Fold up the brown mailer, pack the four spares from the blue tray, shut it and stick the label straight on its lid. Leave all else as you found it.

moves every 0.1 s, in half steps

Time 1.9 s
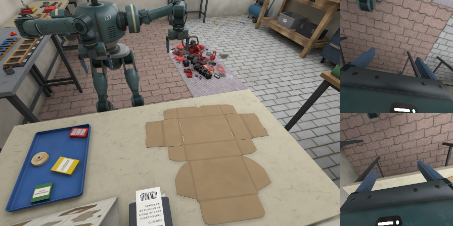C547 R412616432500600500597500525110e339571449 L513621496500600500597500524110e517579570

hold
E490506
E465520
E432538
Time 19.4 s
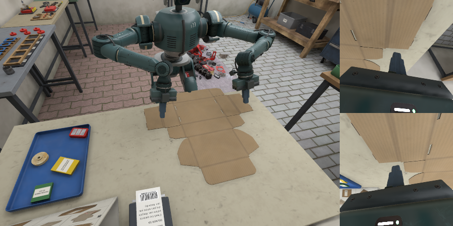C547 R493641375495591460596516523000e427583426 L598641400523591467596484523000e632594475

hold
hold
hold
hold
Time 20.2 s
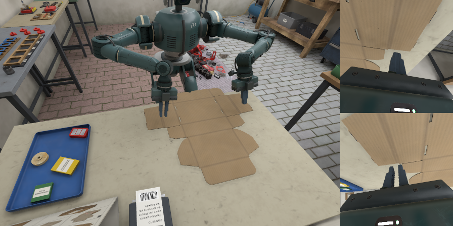C547 R495641378497592460598509515016e427583426 L595642398519594471595489529000e631594474

R533504559500540467540 L449506498515464532500
R536502564498542465540 L445504497516460535500
R539500567498544465540 L443502498518458537500
R540500565500544465537 L441502498518458537500
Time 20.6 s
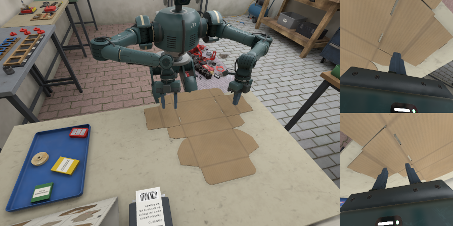C547 R503642392508590458597483483052e424586427 L583642398499599487582508557000e626597467

R538500565500544465500 L441500498516460537500
R538500565500544465500 L443502498516460535500
R537500567501544463500 L443502496518458535500
R538502565501544463500 L441502496518460537500
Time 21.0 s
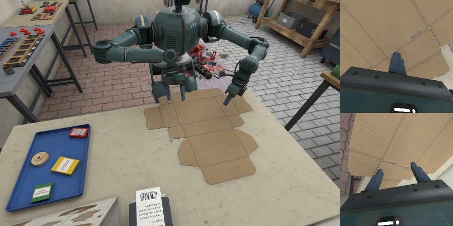C547 R511642406518587454579459453076e426589426 L570643397475597496557518580000e621601464

R538500565498544465500 L443502498516460537500
R540500565498544465500e542512481 L443502498516458537500
R540500565500544465500e555518478 L443500496516458537500e499528504
R536502564500544465500e567526477 L443500496518460535500
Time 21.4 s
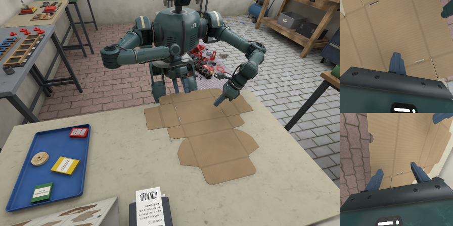C547 R519641420523581446547442433076e435593422 L558643397451587496524518595000e620607464

R534504562498544465500 L443500498516460535500
R530514553500540467500 L441504498516458537500
R519538525501526480500 L443502496516458537500
R505562495 L445504497516462535500
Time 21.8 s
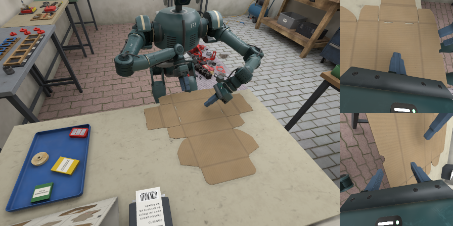C547 R524647428525576440518436426076e449601419 L545643396432572488490507599000e621614466

R504564476 L450516496514470528500
R507550471 L458528496508480518500
R507528479 L472534497504490509500
R502510492 L484534498
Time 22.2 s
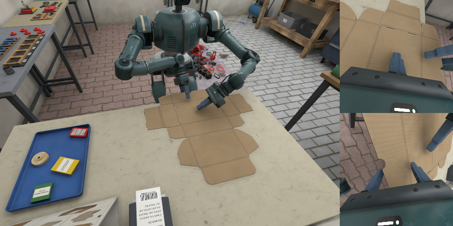C547 R526656424525576440518436425076e447606420 L537649395425564482476499597000e619621468

L494530499
L498524500
L501522502
hold
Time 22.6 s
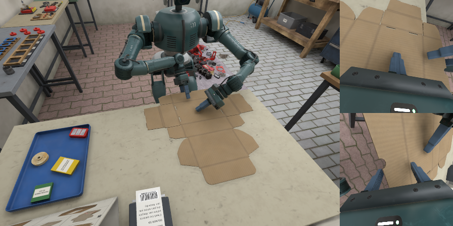C547 R525656424525576440518436426076e447606420 L537651395425563481476501597000e618623468

hold
R500500498 L501522502
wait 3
R501500496
hold
hold
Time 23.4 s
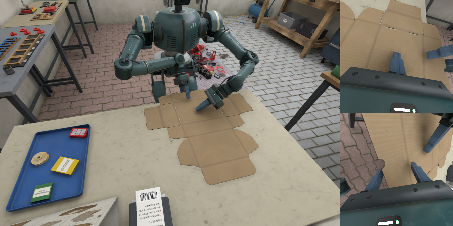C547 R526656423525576440518436426076e447606420 L537651395424563481476501597000e618623468

hold
R502494490
R504484483
R504476484
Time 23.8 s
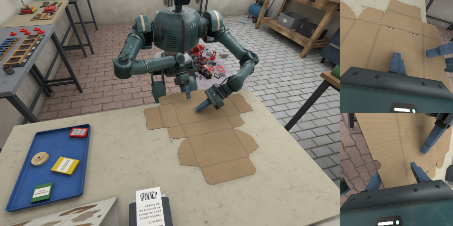C547 R526654421525576440518436425076e446605420 L537651395424563481476501597000e618623468

R502470490
R502468490
R503470488499500498460
R502478490499500498460
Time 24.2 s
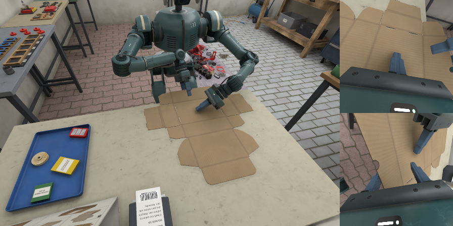C547 R526648421525576440518436425070e445602419 L537651395424563481476501597000e618623468

R501488494500500500460
R499494496500500500460
R499498496498502500460
R499498494498502500460
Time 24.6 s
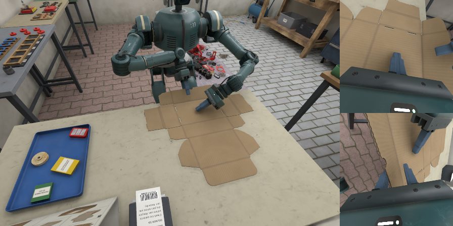C547 R526647421525576440518436425034e445601419 L537651395424563481476501597000e618623468

R501498496500500500461
R499498496
R499498496
R499498496
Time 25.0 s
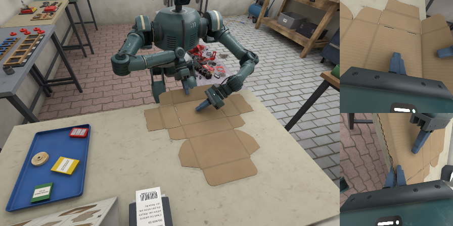C547 R526646421525576440518435426003e445601419 L537651395424563481476501597000e618623468

R497500497
R495502503
hold
R495502505
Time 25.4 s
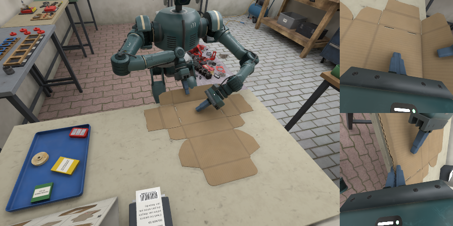C547 R526646421526575439518435426003e445600419 L537651395424563481476500597000e618623468

hold
hold
R497502503
L504516501
L517484496
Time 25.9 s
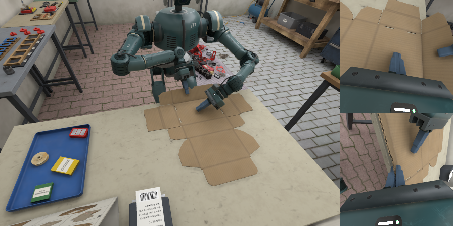C547 R525646421526575439518435427003e445600419 L537651395424563481476500597000e618623468

R496498507506502501500 L536448488503498495500
R492482523521502505500 L561434478503492488500
R490462543535502509500 L583454471507484479500
R488450557539500509500 L596474468510478474500
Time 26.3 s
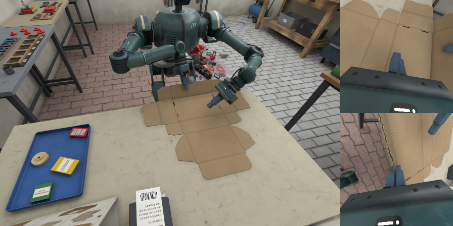C547 R524640427521585452520448417003e445597419 L552640390434572479468499595000e622614467

R486446565537500507500e504462499 L601484465513478472500e508472502
R486446567535500507500 L601486465513478472500e504452493
R486446565535500507500 L599488464513476472500e501440488
R487444563534500506500 L601486465511476472500
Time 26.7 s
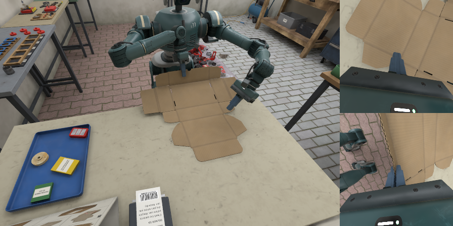C547 R521629439517594472522468408003e446589419 L571637383451584476454498589000e623603466

R488448559529500507500e504462501 L594494467511478474500
R491468537519500505500 L557526479506486483500
L514560493
L494574499
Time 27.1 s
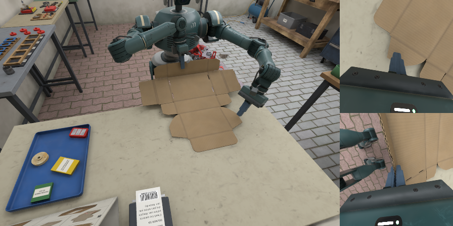C547 R519622447514598484523482404003e447584419 L584644379465591477444500583000e621601464

R500502500504500501500 L492564498
L496550499
R501498494 L498538500
R507480471508500500500e486486505 L500526500
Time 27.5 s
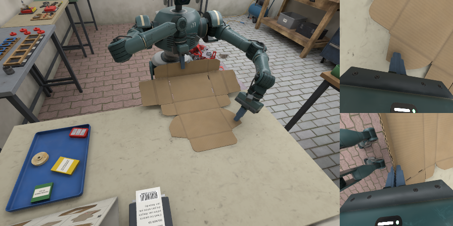C547 R519621447514598485523482404003e447584419 L583651379464590476445500583000e621606464

R514462444514500501500
R518450424514502501500
R523452415512502501500e501478504
R523458413514502501500e507468506
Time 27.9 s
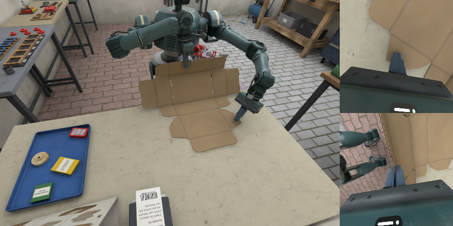C547 R522611434511599497524495403003e446580420 L583652378464590475444501583000e621606464

R524466411514502501500e511464507
R525476407512502501500e519470505
R524486403512502501500e533482500
R524498403514502501500e541484500
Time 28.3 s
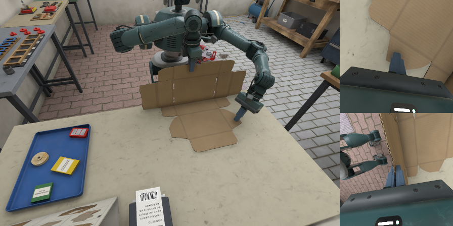C547 R527605414507599512524509403003e451574421 L583652378464590475444501583000e621606464

R524508403514504503500e551490500
R522518402512504503500
R521528406512504503500
R518538418512502503500
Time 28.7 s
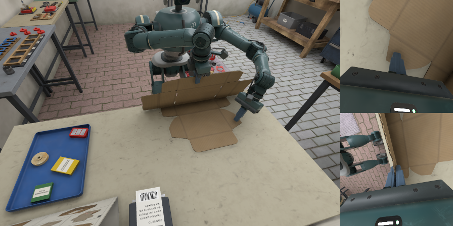C547 R532608395505597523524522405003e466574421 L583652378464590475444501583000e621606464

R516542428510502502500
R508528459508504502500
R494496517
R482474564e419474495
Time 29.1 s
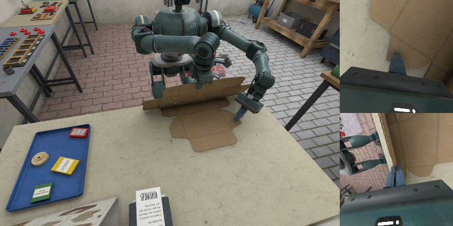C547 R532608393504596528523526406003e475576422 L583652378464590475444501583000e621606464

R477474587e407462500
R477484593e418464507 L504510501
R476498597e426478507 L518478502
R476512599e435492505 L538450503499500506500
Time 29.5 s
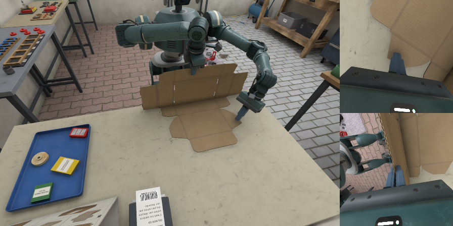C547 R527605413505596527522525406003e457568423 L585648379464590476445500583000e621605464

R476528599 L558442500484500525500
R482546576510500502500 L577458498473500543500
R495568519527500507500 L590470495467500550500
R507590471539500509500 L580478495472500540500
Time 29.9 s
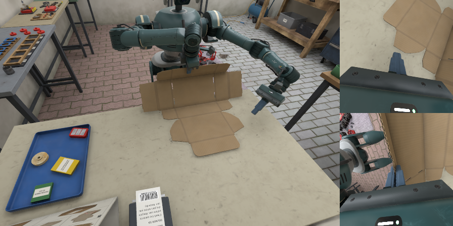C547 R524612425503594535522534408003e450572422 L600639379443573462445500583000e630608474

R509598455539500509500 L542492496485500521500
R508594457535500509500 L511498498496500507500
R508592457533500510500
R510588459531500509500
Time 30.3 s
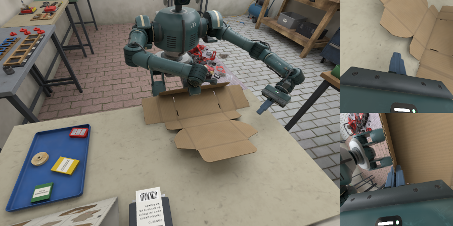C547 R527634414497578562518562423003e462588418 L605638378436564457445500583000e631611476

R509582463527500509500
R506572466523500508500
R503548480513500505500 L500500500
hold
